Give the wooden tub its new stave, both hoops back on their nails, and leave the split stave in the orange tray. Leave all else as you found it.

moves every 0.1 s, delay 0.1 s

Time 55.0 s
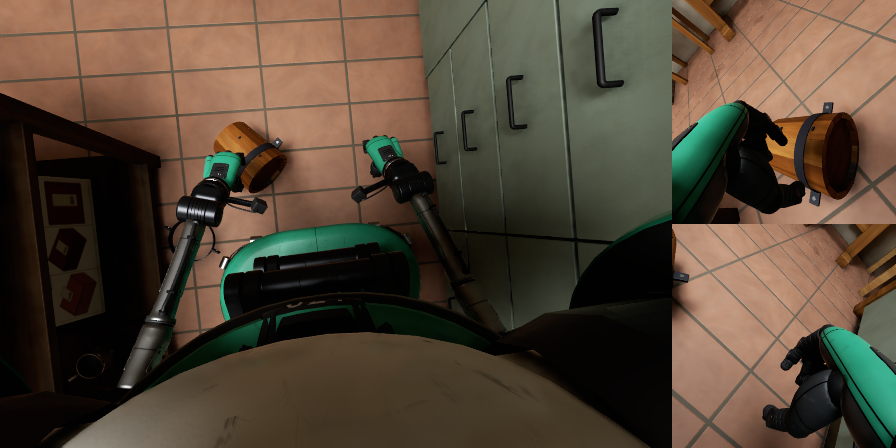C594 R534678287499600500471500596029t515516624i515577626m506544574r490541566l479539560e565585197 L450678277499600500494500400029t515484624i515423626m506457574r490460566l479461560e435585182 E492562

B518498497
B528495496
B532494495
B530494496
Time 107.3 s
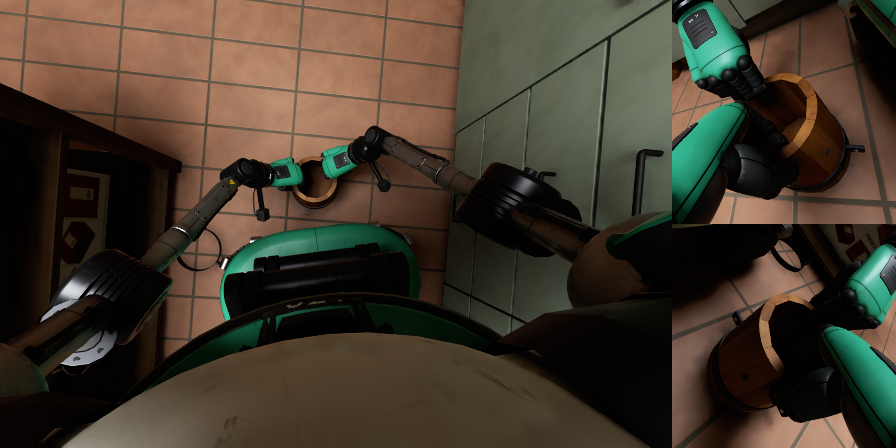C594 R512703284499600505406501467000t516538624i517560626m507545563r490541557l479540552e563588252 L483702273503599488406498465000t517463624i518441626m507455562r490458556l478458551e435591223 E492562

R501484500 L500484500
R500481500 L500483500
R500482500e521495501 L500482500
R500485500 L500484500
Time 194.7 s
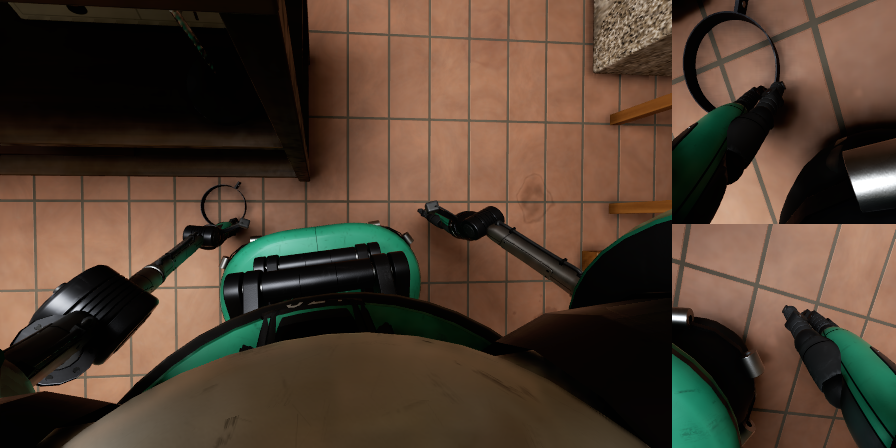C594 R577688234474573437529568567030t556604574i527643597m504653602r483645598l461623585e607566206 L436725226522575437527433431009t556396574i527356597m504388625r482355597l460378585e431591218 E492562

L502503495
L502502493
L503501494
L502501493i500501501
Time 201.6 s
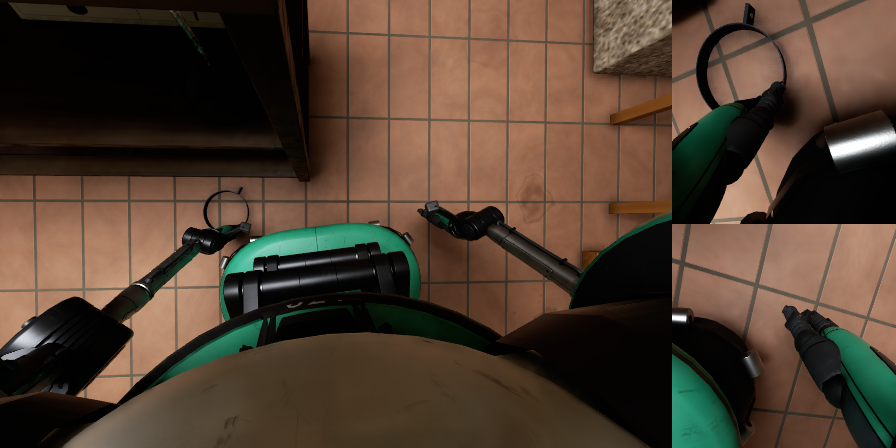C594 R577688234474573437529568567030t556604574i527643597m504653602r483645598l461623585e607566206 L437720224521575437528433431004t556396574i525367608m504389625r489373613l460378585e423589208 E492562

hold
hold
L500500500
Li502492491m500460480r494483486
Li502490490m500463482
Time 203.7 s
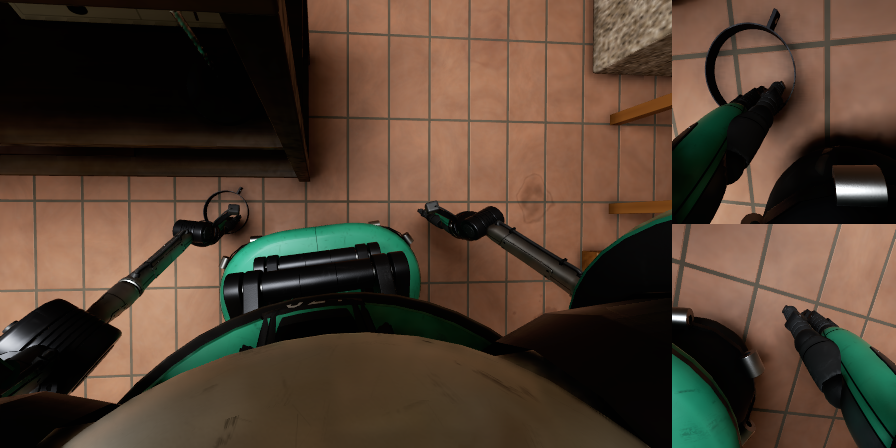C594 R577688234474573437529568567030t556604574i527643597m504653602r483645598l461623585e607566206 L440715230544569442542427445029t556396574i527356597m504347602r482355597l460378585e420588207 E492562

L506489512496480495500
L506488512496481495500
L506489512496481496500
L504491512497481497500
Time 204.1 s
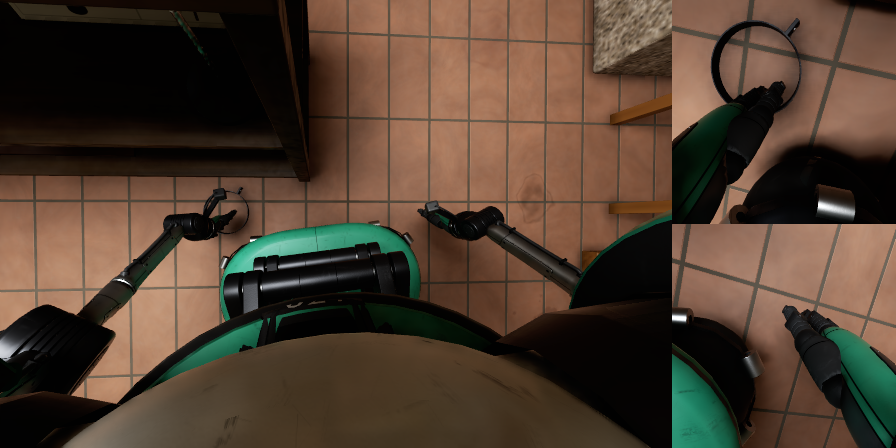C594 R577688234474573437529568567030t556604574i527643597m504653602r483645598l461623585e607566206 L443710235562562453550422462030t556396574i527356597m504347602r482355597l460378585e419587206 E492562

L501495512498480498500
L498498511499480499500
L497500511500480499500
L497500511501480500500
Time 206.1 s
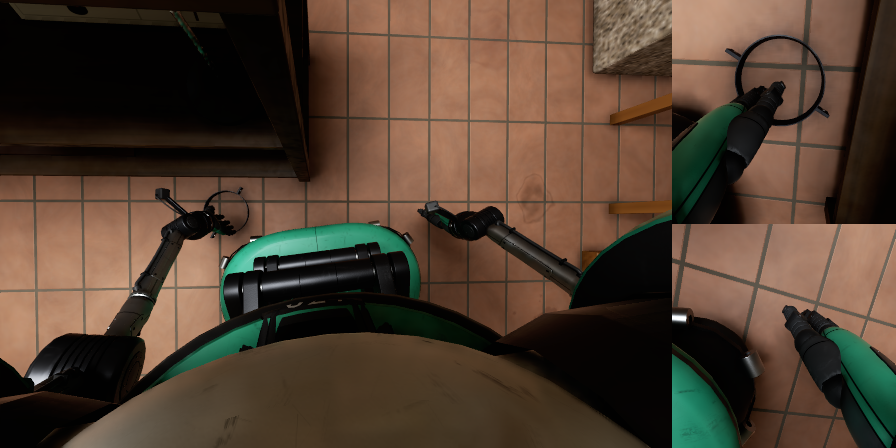C594 R577689234474573437529568567030t556604574i527643597m504653602r483645598l461623585e607566206 L438708261559559555542419542030t556396574i527356597m504347602r482355597l460378585e429589199 E492562

L491501506501479500500
L491502506501480500500e505501501
L491502506500480500500e502501503
L490501507500480500500e502501503
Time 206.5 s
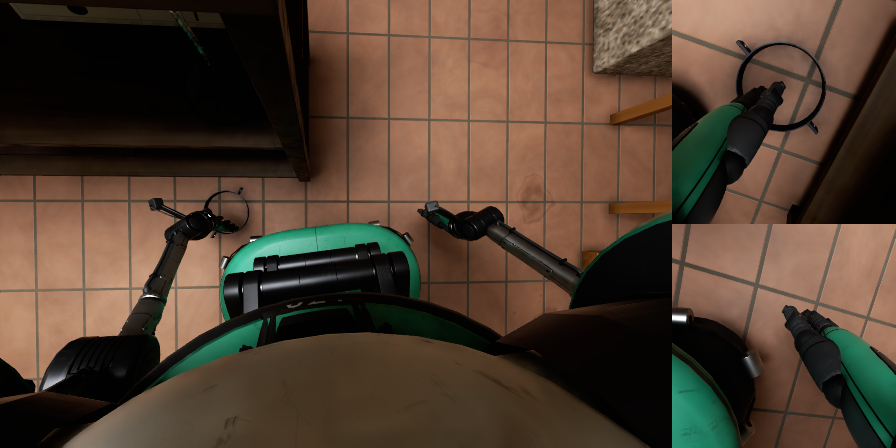C594 R577689234474573437529568567030t556604574i527643597m504653602r483645598l461623585e607566206 L434709264541559570528419551030t556396574i527356597m504347602r482355597l460378585e433590198 E492562

L492501507500480500500e508502504
L491501508500480500500
L492501508500480500500
L492503508500480500500
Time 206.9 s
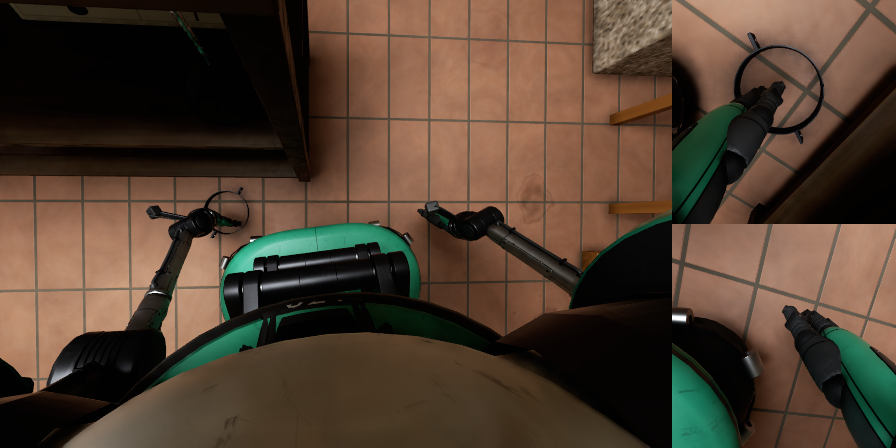C594 R577689234474573437529568567030t556604574i527643597m504653602r483645598l461623585e607566206 L429710267520559578513419557030t556396574i527356597m504347602r482355597l460378585e436590200 E492562

L493505509500482500500
L496507511499487500500
L500510511498494501500
L502511509
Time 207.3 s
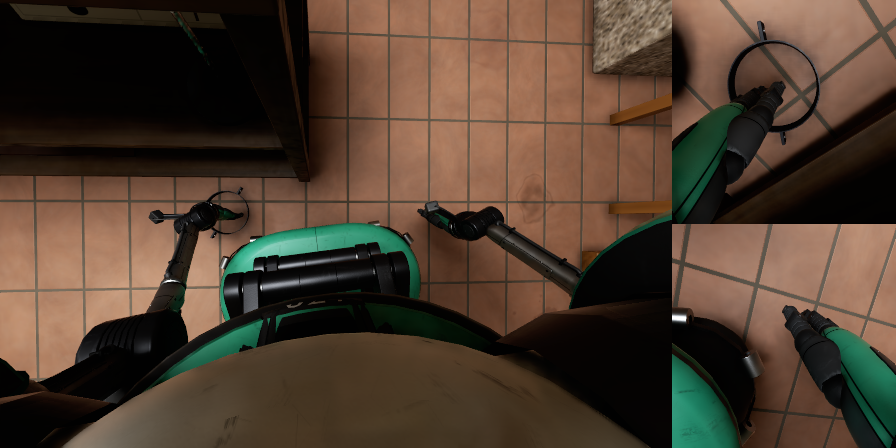C594 R577689234474573437529568567030t556604574i527643597m504653602r483645598l461623585e607566206 L425712271501559581499419559030t556396574i527356597m504347602r482355597l460378585e442592205 E492562

L501508505499500500500
L500506501
L500507500
L501510500
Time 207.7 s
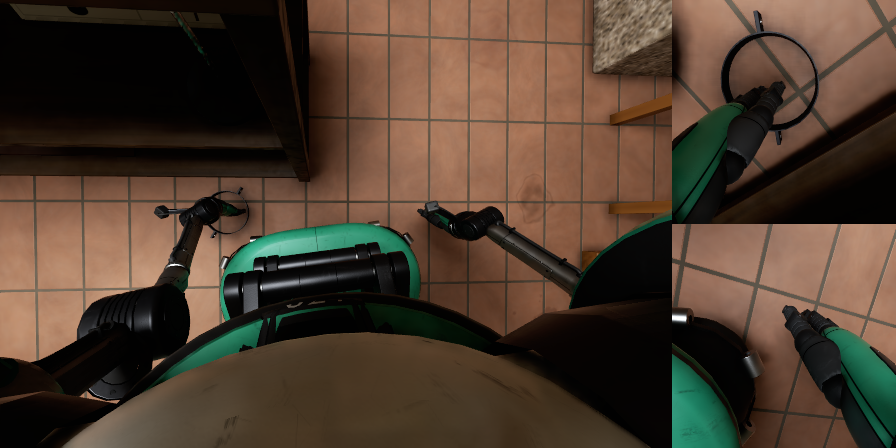C594 R577689234474573437529568567030t556604574i527643597m504653602r483645598l461623585e607566206 L426715273500560580498420560030t556396574i527356597m504347602r482355597l460378585e441593213 E492562

L500511500
L499509499
L498506499
L497503499
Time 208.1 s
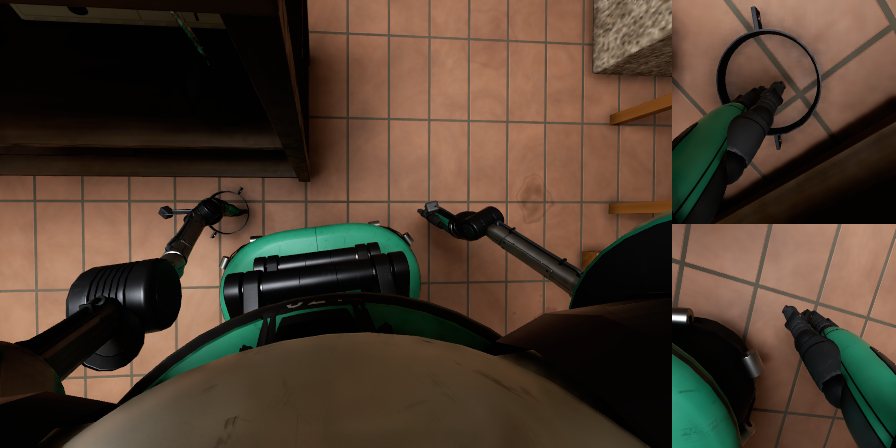C594 R577689234474573437529568567030t556604574i527643597m504653602r483645598l461623585e607566206 L426719273500560580498420560030t556396574i527356597m504347602r482355597l460378585e439592223 E492562

hold
hold
Le500500500
hold
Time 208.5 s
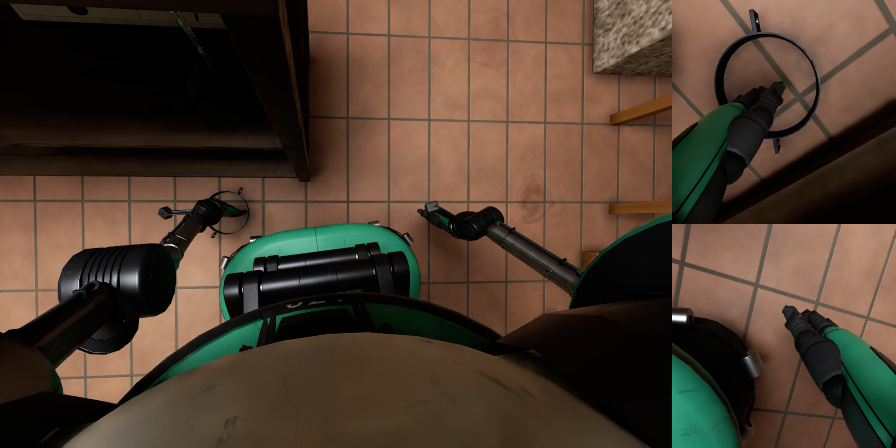C594 R577689234474573437529568567030t556604574i527643597m504653602r483645598l461623585e607566206 L426720273500560580498420560030t556396574i527356597m504347602r482355597l460378585e438591228 E492562

hold
L500499501500499501500
Le500500500 B501499500
L501500500500500500500 B503499500
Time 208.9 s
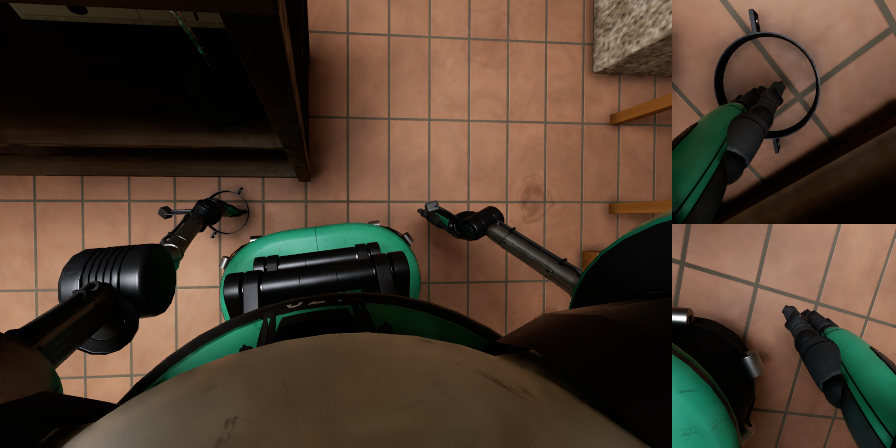C594 R577689234474573437529568567030t556604574i527643597m504653602r483645598l461623585e607566206 L426720273500560580498420560030t556396574i527356597m504347602r482355597l460378585e438591228 E492562

L500501498 B505498500
B506497500
B507497500
B508497500
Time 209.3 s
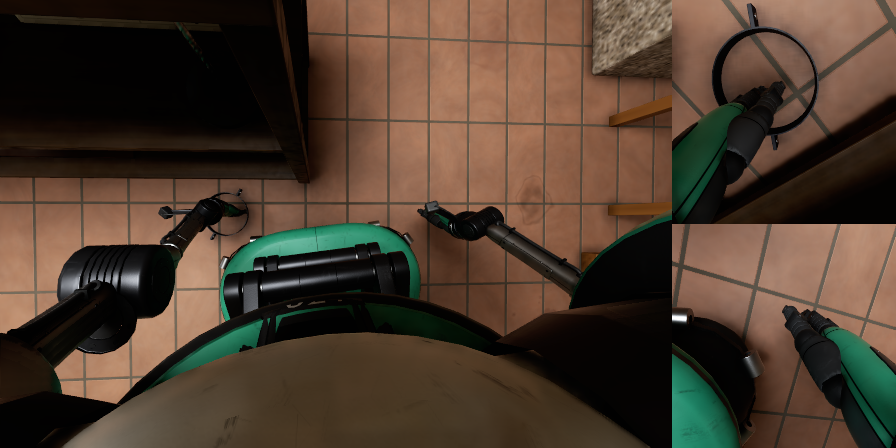C594 R577689234474573437529568567030t556604574i527643597m504653602r483645598l461623585e607566206 L426720273500560580498420560030t556396574i527356597m504347602r482355597l460378585e438591228 E492562

B510496500
B510496500
B510496500
B509496500
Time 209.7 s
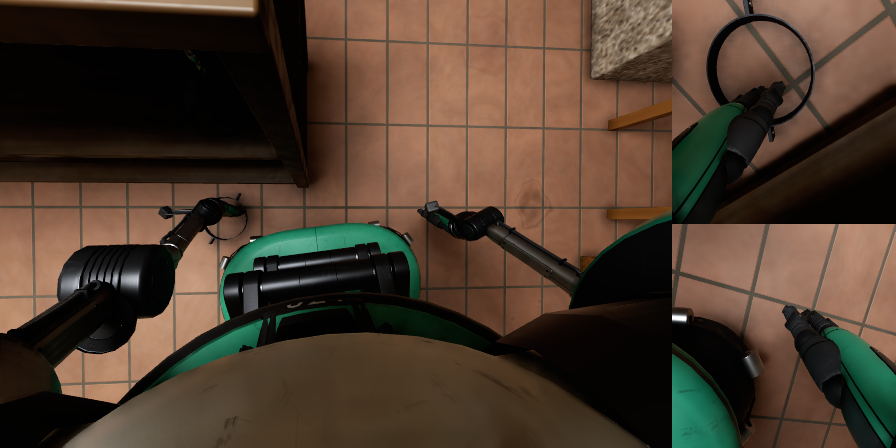C594 R576689234474573437529568567030t556604574i527643597m504653602r483645598l461623585e607566206 L426720273500560580498420560030t556396574i527356597m504347602r482355597l460378585e438591228 E492562

B508496500
B507497500
B506498500
B504499500
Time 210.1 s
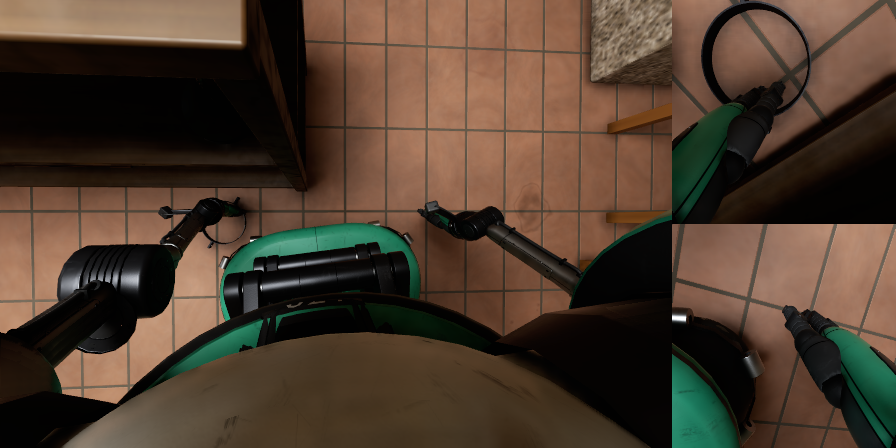C594 R576689234474573437529569567030t556604574i527643597m504653602r483645598l461623585e607566206 L426720273500561580498420561030t556396574i527356597m504347602r483355597l460378585e438591228 E492562

Lr500501502
B500495500
B498487500
Lr499501501 B496475500
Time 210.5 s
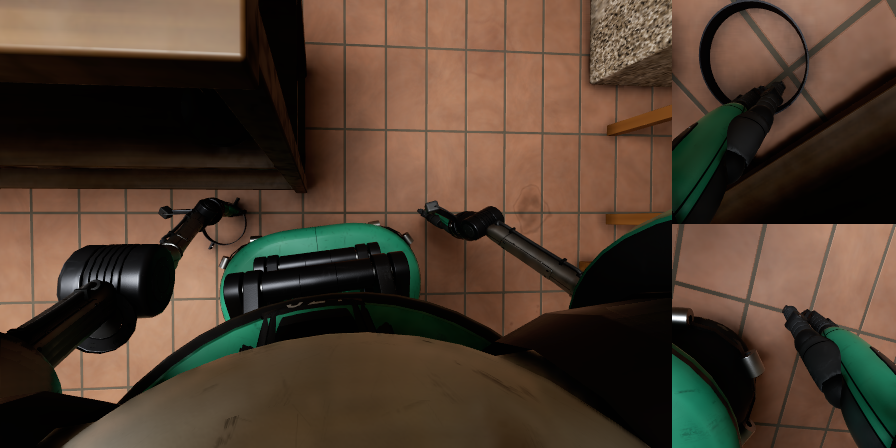C594 R577688234474573437529568567030t556604574i527643597m504653602r483645598l461623585e608566206 L426720273500561580498420561030t556396574i527356597m504347602r483355597l460378585e438591228 E492562

Lr498501501 B494465500
B493455500
Lr498500500 B492448500
Lr498500500 B491442500
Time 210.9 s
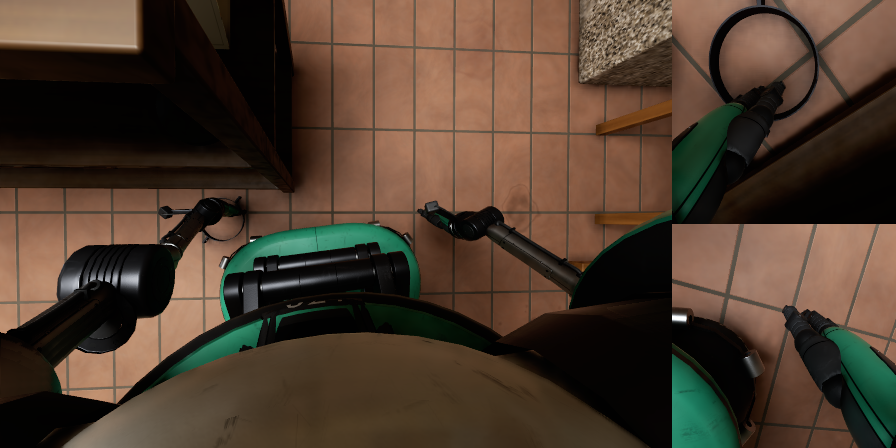C594 R577689234474573437529568567030t556604574i527643597m504653602r483645598l461623585e607566206 L426720273500561580498420561030t556396574i527356597m504347602r483356598l460378585e438591228 E492562

B490439500
Lr498500500 B489437501
B490438501
Lr498500499 B491442500
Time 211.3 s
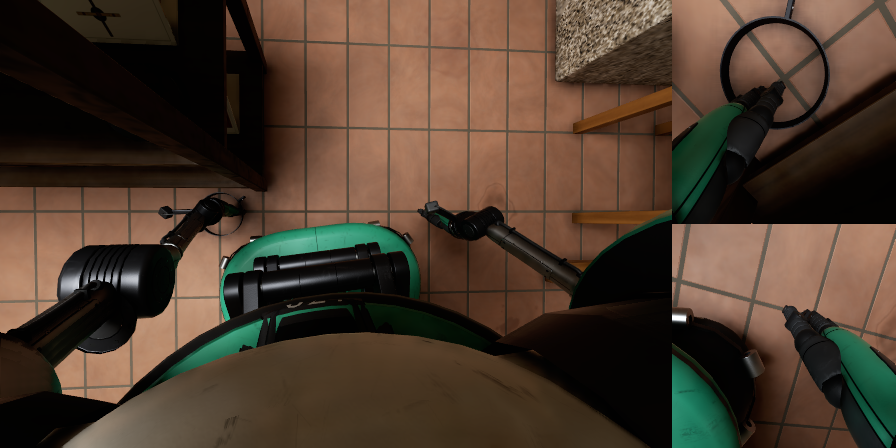C594 R577689234474573437529568567030t556604574i527643597m504653602r483645598l461623585e607566206 L426720273500560580498420560030t556396574i527356597m504347602r483356598l460378585e438591228 E492562

B492448500
B492455500
Lr499500500 B494464500
Lr499501501 B496475500
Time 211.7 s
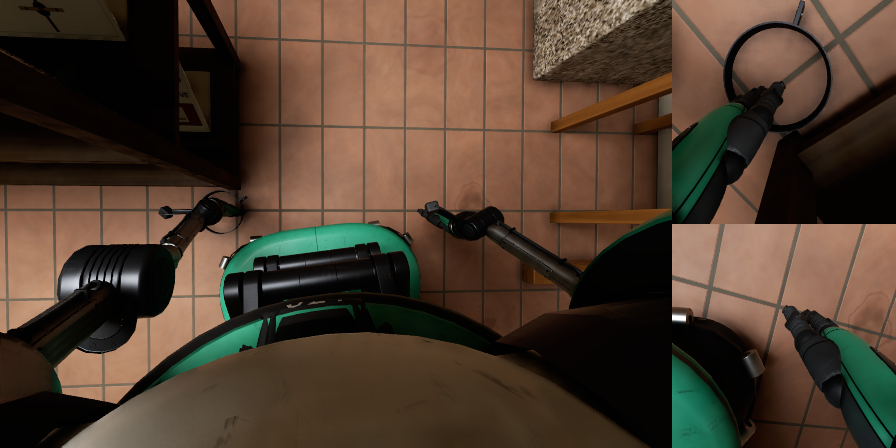C594 R576689234473573437529569567030t556604574i527643597m504653602r483645598l461623585e607566206 L426720273500560580499420560030t556396574i527356597m504347602r482356597l460378585e437591228 E492562

B498486500
Lr499500501
Lr499500501
Lr500499500
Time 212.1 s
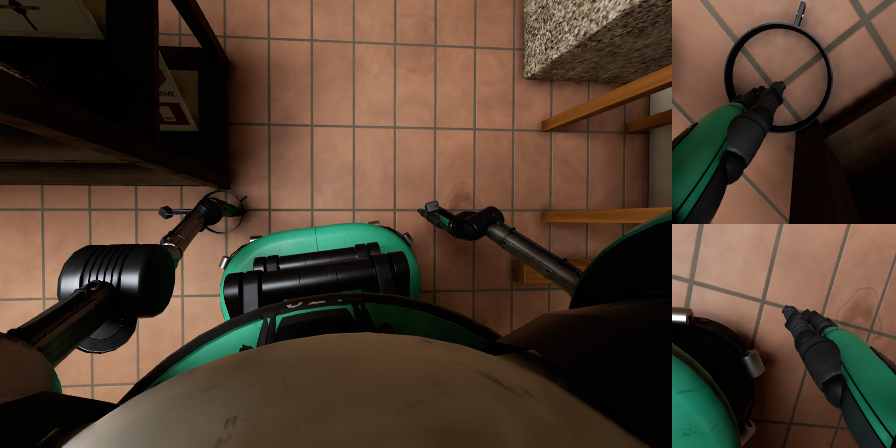C594 R576689234473573437529569567030t556604574i527643597m504653602r483645598l461623585e607566206 L426720273500560580499420560030t556396574i527356597m504347602r482356598l460378585e437591228 E492562

Lr500499498
hold
hold
L502500501
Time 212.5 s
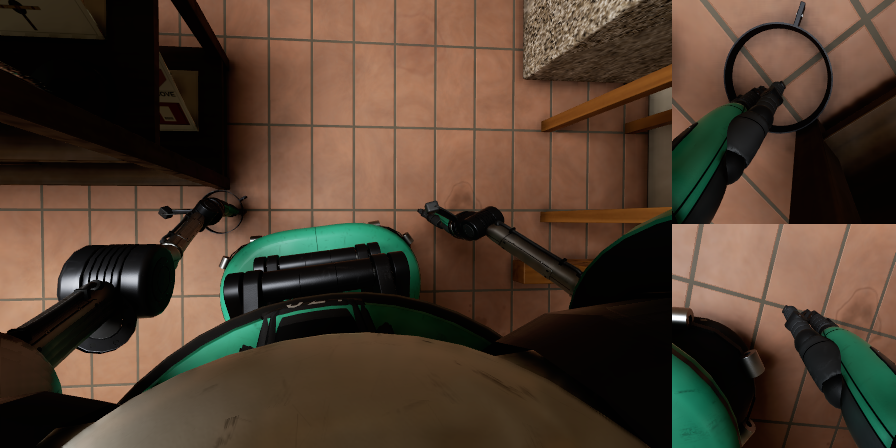C594 R576689234474573437529568567030t556604574i527643597m504653602r483645598l461623585e607566206 L426720273500561580498420561030t556396574i527356597m504347602r482356599l460378585e438591228 E492562

L505499501e502501493
L505494501501500499500r499497496e500504471
L505488499e499504454
L500483496501500500500r499497495e500502452
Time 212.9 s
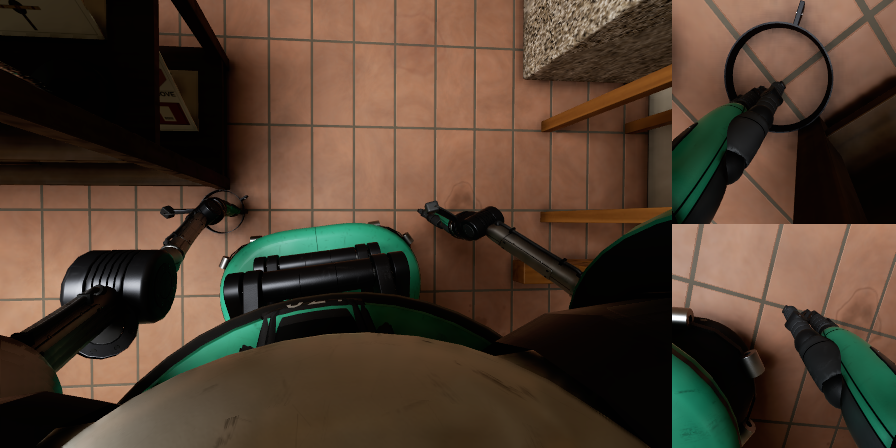C594 R577689234474573437529568567030t556604574i527643597m504653602r483645598l461623585e607566206 L427720273500560580498420560030t556396574i527356597m504347602r483357600l460378585e438592224 E492562

L495483489502500501500
L489486481r500497496
L486492473502500500500
L485496469r500497497
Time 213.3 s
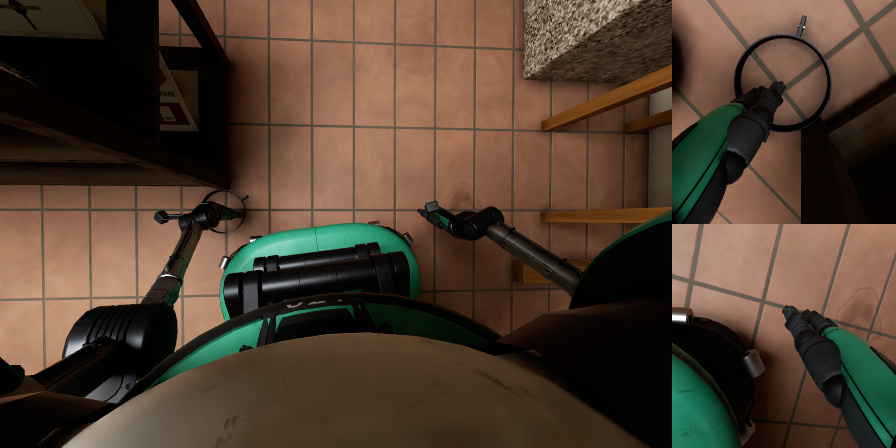C594 R577689234474573437529568567030t556604574i527643597m504653602r483645598l461623585e607566206 L425713269500559580499420559030t556396574i527356597m504347602r482357600l460378585e437592206 E492562

L484499466
L485500468501500500500
L486502472r500499498
L489505478501500500500r500500499
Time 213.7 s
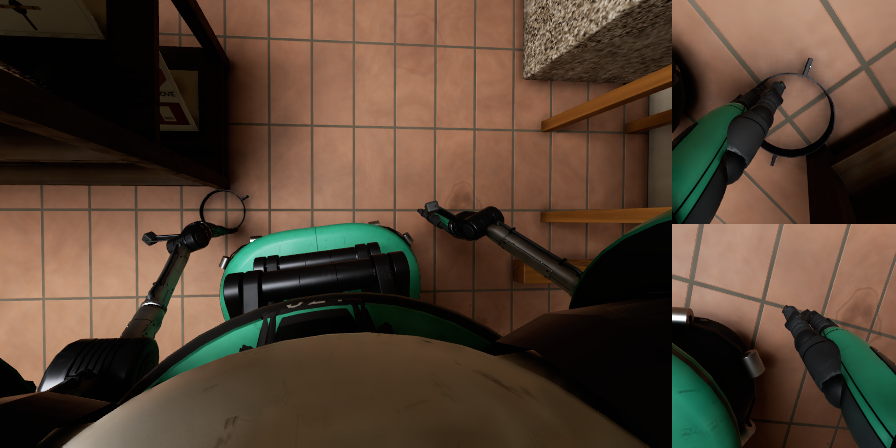C594 R577689234474573437529568567030t556604574i527643597m504653602r483645598l461623585e607566206 L419712256500558581498419558030t556396574i527356597m504347602r482354597l460378585e432589197 E492562

L494510487r500501501
L502514496
L512514503500500498500
L508512501
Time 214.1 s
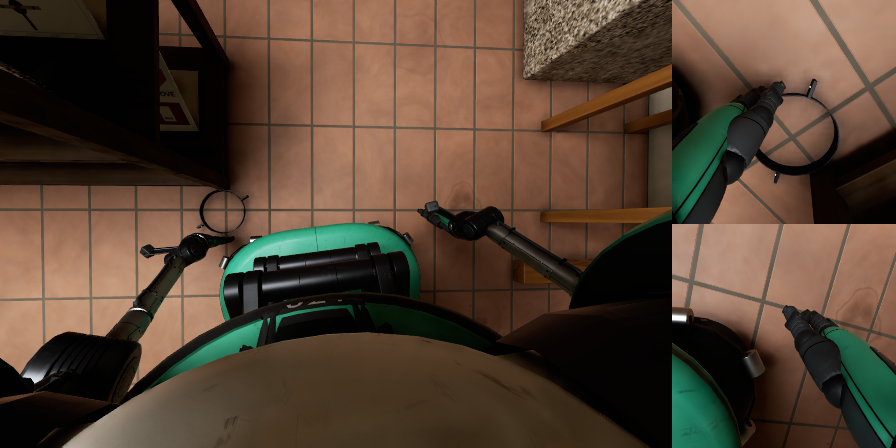C594 R577689234474573437529568567030t556604574i527643597m504653602r483645598l461623585e607566206 L417716251500557582498418557030t556396574i527356597m504347602r482355597l460378585e427589200 E492562

L489507500500500501500
L483503502
L490501505500501501500
L499501506
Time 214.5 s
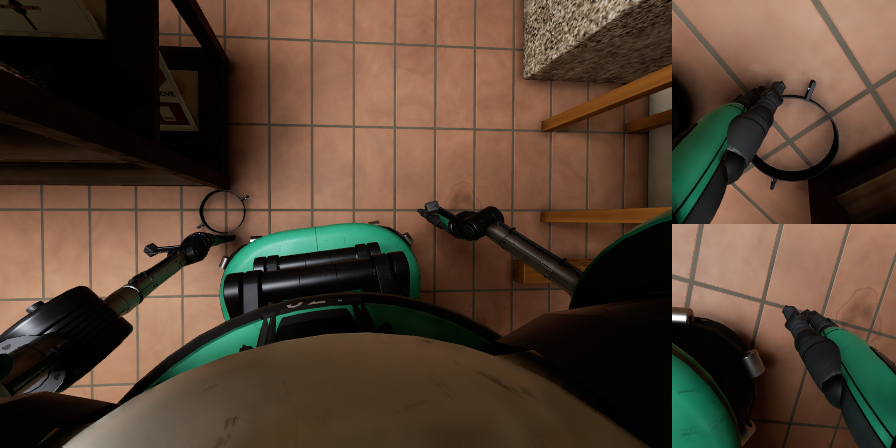C594 R577689234474573437529568567030t556604574i527643597m504653602r483645598l461623585e607566206 L417719251500557582498418557030t556396574i527356597m504347602r482355598l460378585e423589212 E492562

L501501506
L501500505
L501500503
Lr501500500
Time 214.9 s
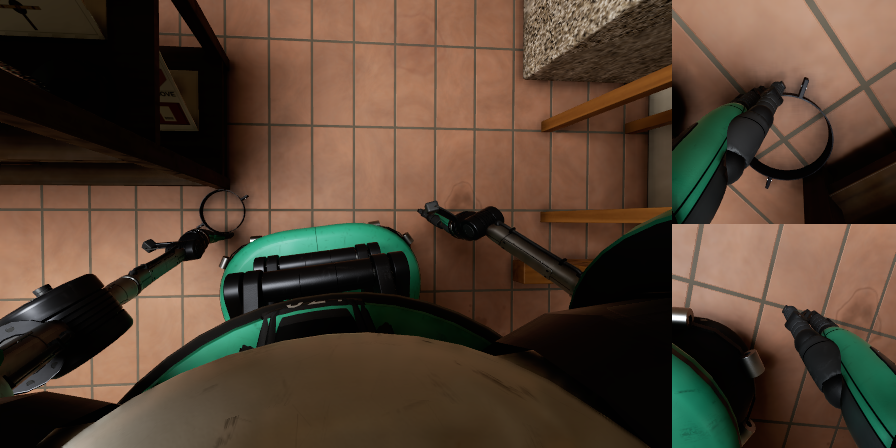C594 R577689234474573437529568567030t556604574i527643597m504653602r483645598l461623585e607566206 L416720253500558582498418558030t556396574i527356597m504346601r482355597l460378585e423589215 E492562

hold
hold
Li499503504m500505505r501504505
Li498502502r502504505
Li497502502r502504505
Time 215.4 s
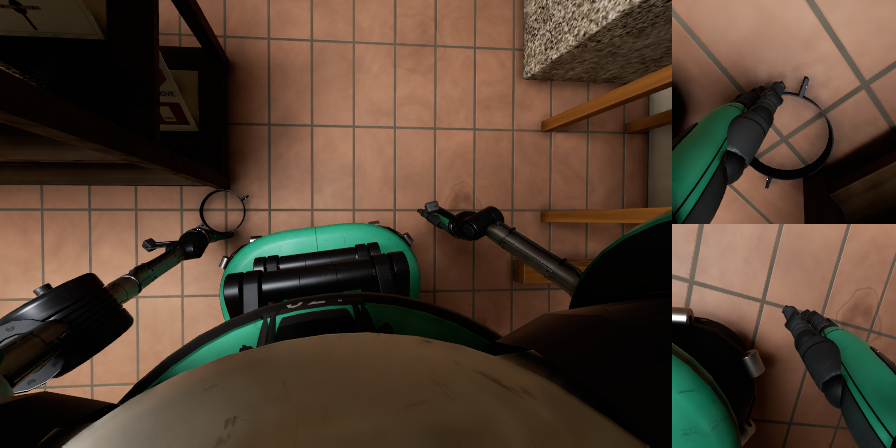C594 R577689234474573437529568567030t556604574i527643597m504653602r483645598l461623585e607566206 L416720253500558582498418558030t556396574i527356597m504346601r483355597l460378585e424589215 E492562

Li498504505r502504504
Lr501503503
hold
hold
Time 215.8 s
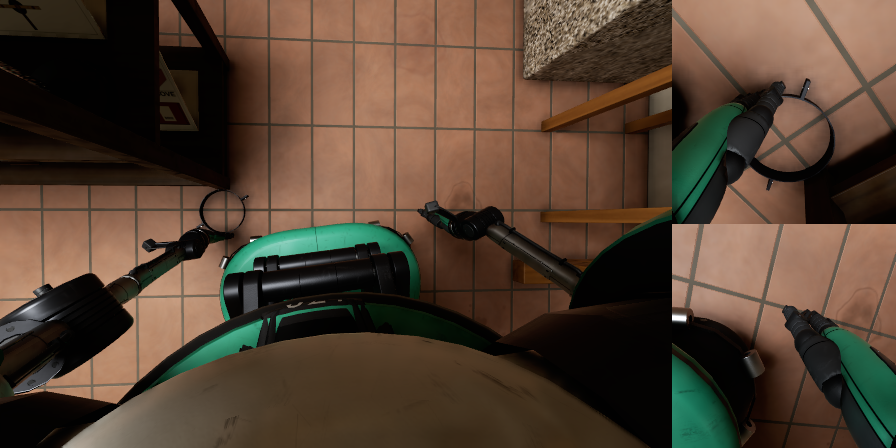C594 R577689234474573437529568567030t556604574i527643597m504653602r483645598l461623585e607566206 L416720253500559581498419559027t556396574i526359601m504349603r484357600l460378585e424589215 E492562

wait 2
L501498504
L503497505m501502503
L508496505501499499500
L506494505r500503503e506501478
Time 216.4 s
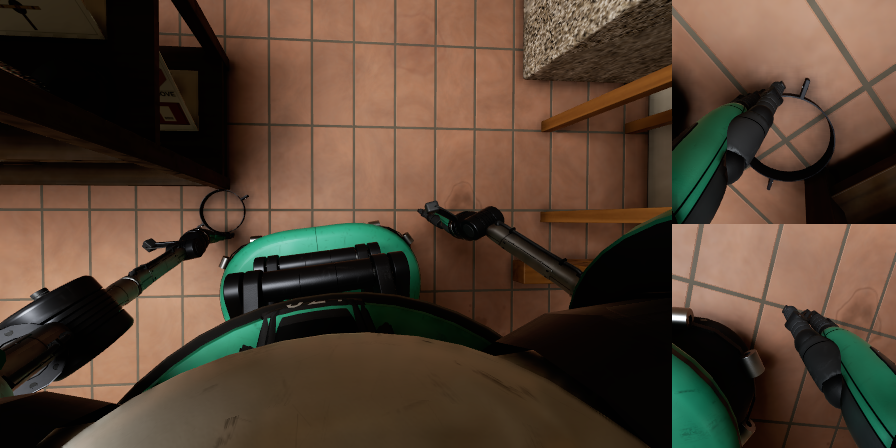C594 R577689234474573437529568567030t556604574i527643597m504653602r483645598l461623585e607566206 L417720253500559581498419559028t556396574i526359600m504348603r484357600l460378585e423589214 E492562

L503492506m500503503e510501473
L499489506r500502502e513501472
L498488504e513500474
L498487504e511498478
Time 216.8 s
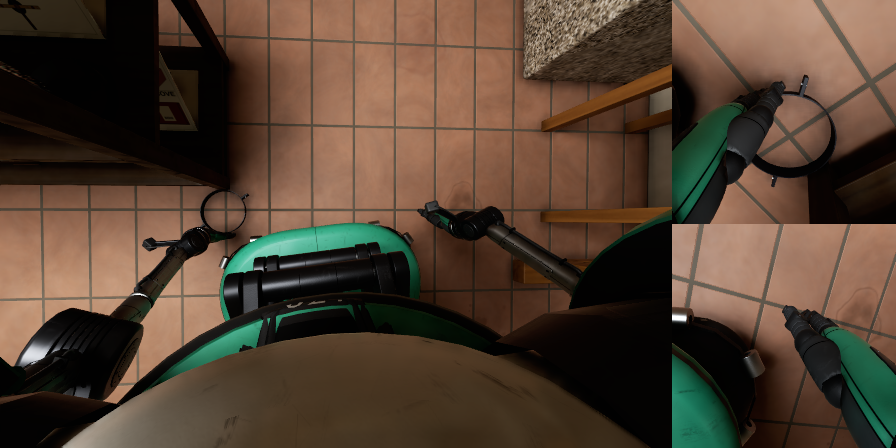C594 R577688234474573437529568567030t556604574i527643597m504653602r483645598l461623585e607566206 L417717253500559580497420559028t556396574i526358599m504348603r483357600l460378585e427590205 E492562

L499488504
L500488505
L501488505i500503503
L501488505
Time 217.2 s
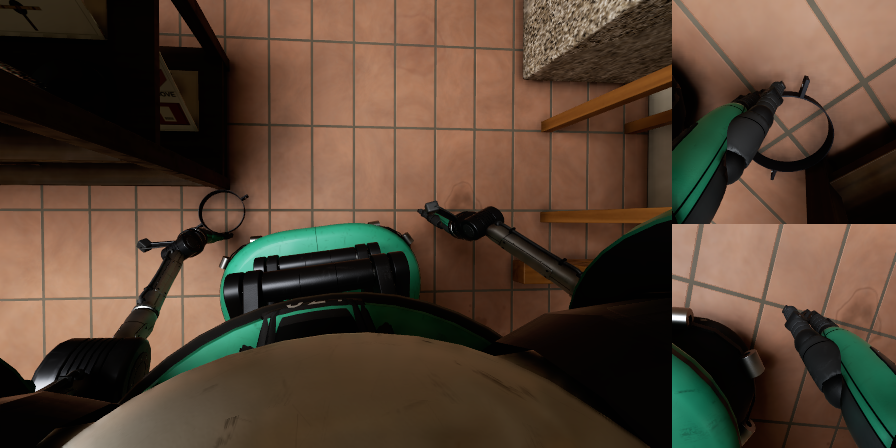C594 R577689234474573437529568567030t556604574i527643597m504653602r483645598l461623585e607566206 L416713254500559581498419559028t556396574i525359600m504348603r483357600l460378585e431589198 E492562

L501489506
L501489506
L501490506i499502502r500502502
L500490506
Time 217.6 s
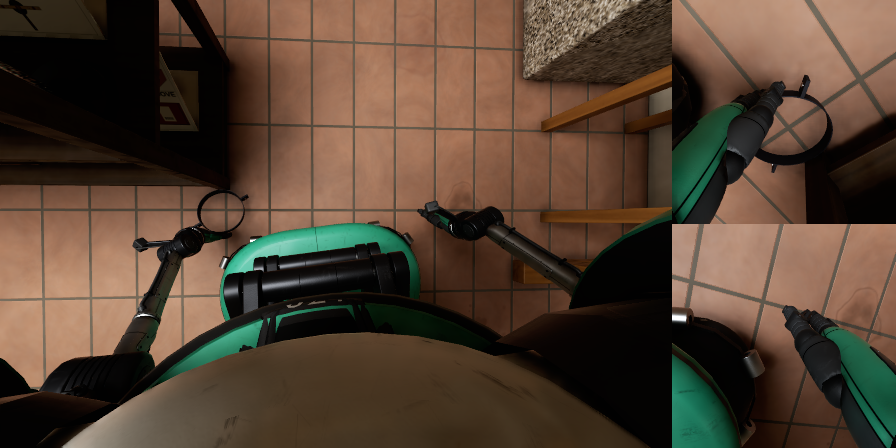C594 R577689234474573437529568567030t556604574i527643597m504653602r483645598l461623585e607566206 L416709254500559581498419559028t556396574i526360601m504348603r483358601l460378585e433588193 E492562

L500492505m500504504r500502502
L501493504
Li500501501
hold
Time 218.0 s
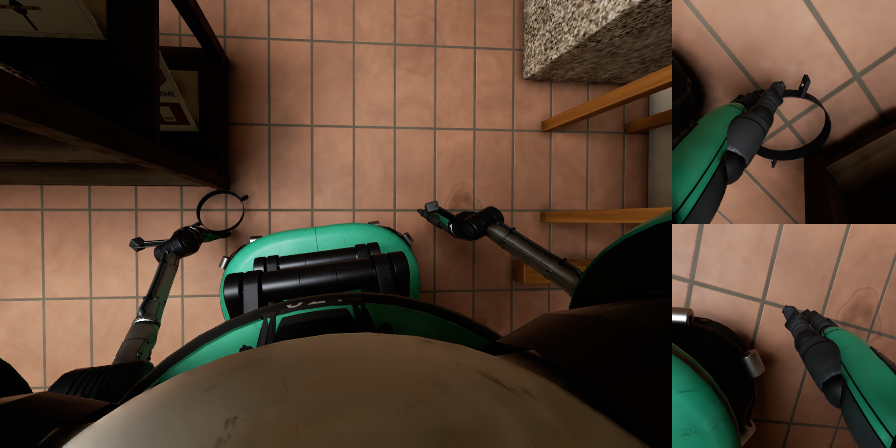C594 R577689234474573437529568567030t556604574i527643597m504653602r483645598l461623585e607566206 L416707255500559581498419559027t556396574i525360601m504348603r483359602l460378585e434587190 E492562

L500499503r500502502
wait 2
L500498503m500504505
L500497503
L500495503m499505505
L500493503i498502502
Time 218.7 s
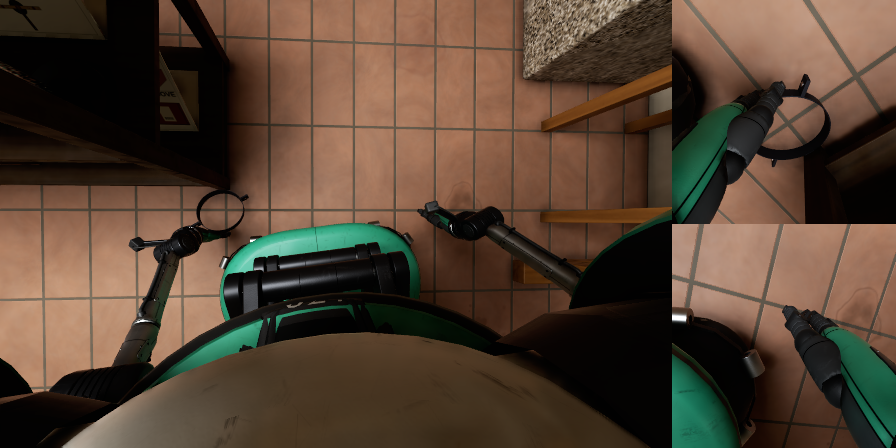C594 R577689234474573437529568567030t556604574i527643597m504653602r483645598l461623585e607566206 L416706255500559581498419559027t556396574i526360601m504348603r483359602l460378585e434587189 E492562

L500492503i498503503
L500492503m500502502r502504503
L500494502r502504503
Li499502502
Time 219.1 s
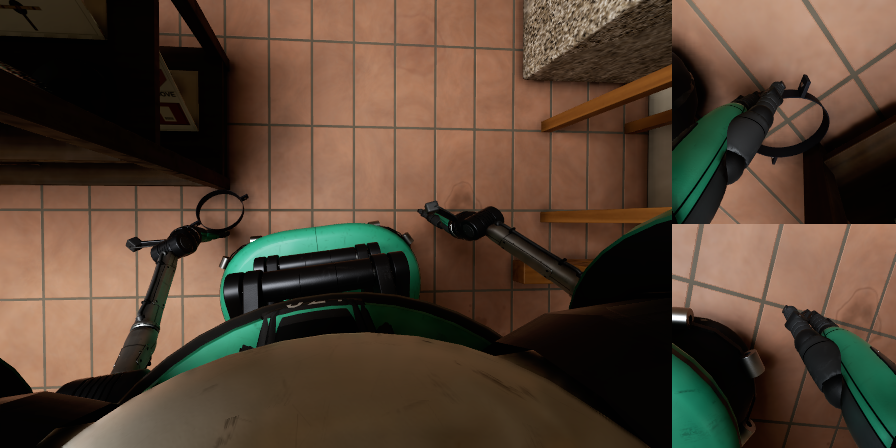C594 R577689234474573437529568567030t556604574i527643597m504653602r483645598l461623585e607566206 L416703255500559581498419559026t556396574i524362603m503349604r483361604l460378585e434586187 E492562

L501498501i499502502
Li499503503m500502503r500501501
Lm500503503
Li499502502r500502502
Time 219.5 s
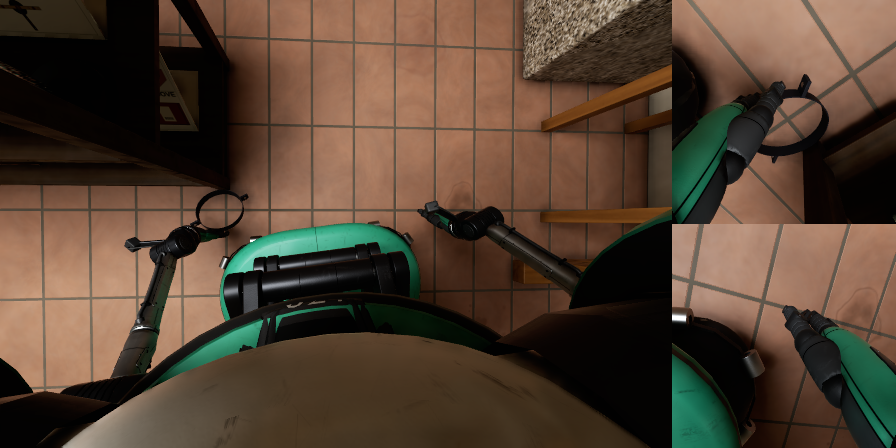C594 R577689234474573437529568567030t556604574i527643597m504653602r483645598l461623585e607566206 L416703255500558581498419558025t556396574i523363605m504349605r485363605l460378585e435586186 E492562

Lm500503503r501503503
Lr502503503
L500499503
Lr501503502
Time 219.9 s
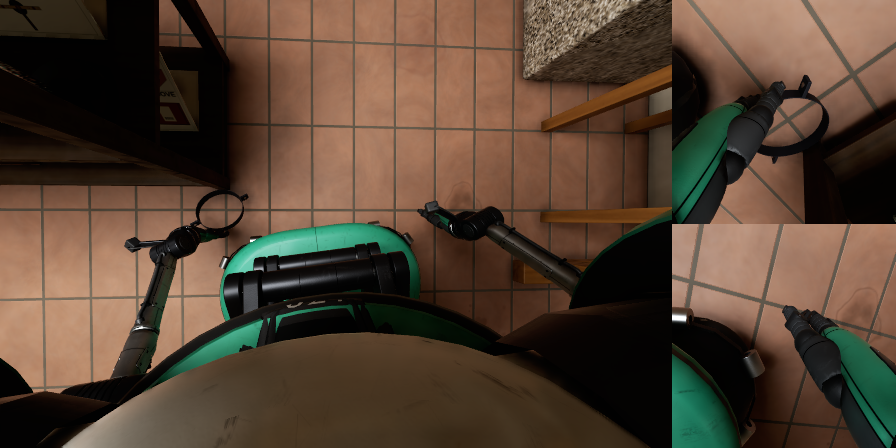C594 R577689234474573437529568567030t556604574i527643597m504653602r483645598l461623585e607566206 L416703255500558581498419558024t556396574i523364605m504350606r485364606l460378585e435586186 E492562

hold
Li500501501
hold
hold
